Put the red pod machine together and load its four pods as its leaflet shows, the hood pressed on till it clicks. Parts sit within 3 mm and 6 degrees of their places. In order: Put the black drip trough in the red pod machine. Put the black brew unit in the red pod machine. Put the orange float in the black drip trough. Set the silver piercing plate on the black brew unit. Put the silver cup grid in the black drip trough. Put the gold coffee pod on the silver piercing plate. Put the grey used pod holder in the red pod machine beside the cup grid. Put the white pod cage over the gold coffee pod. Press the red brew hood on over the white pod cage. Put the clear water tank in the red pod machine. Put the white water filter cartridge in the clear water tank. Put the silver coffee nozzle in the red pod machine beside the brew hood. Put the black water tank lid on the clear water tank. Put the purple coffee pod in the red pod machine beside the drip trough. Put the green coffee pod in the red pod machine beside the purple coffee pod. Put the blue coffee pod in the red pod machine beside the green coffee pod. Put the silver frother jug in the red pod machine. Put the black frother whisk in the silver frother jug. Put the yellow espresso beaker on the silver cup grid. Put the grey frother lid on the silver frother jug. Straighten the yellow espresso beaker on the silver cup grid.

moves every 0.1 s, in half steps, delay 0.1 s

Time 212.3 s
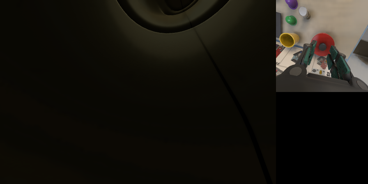C522 R442559411500600500403500525043e515473320

hold
R500500500
hold
hold
R501500498
hold
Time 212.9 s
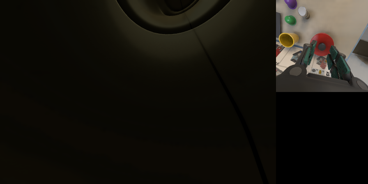C522 R442559411500600500403500525043e516473320

hold
hold
R500518500
R502534501
R500538500
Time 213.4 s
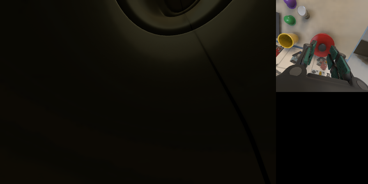C522 R442562411500600500403500525043e516473320

R500528500
R499514497
R500504500501500498500
R500500500
R500498500500500500472
